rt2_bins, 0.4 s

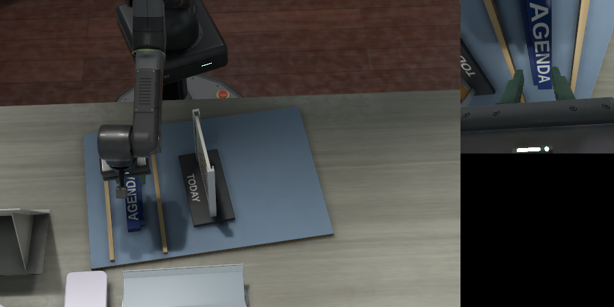R 551 -278 78, -19 11 -98, -25 -97 -7, 41. Camera 1622 -437 1619, -55 21 -81, 37 93 -1

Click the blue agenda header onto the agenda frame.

0 128 123 117 119 131 129 161
